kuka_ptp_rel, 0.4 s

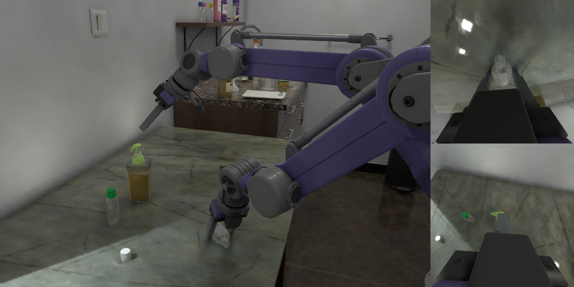R joints 16 34 81 24 43 -33, 721 -323 235, 67 7 -74, 10 -99 0, 0. L joints -33 27 126 6 54 157, 449 -197 16, 31 -39 -87, 79 61 0, 46. Torso joints 245. Camera 219 523 524, 30 -89 -33, -95 -32 1

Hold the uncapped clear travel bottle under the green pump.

R: PTP_REL {A1 0.00, A2 -0.12, A3 0.03, A4 0.01, A5 -0.02, A6 -0.01}
R: GRIP(0.3)
L: PTP_REL {A1 -0.29, A2 -1.52, A3 -1.78, A4 -0.68, A5 -0.42, A6 -1.36}
L: GRIP(36.5)
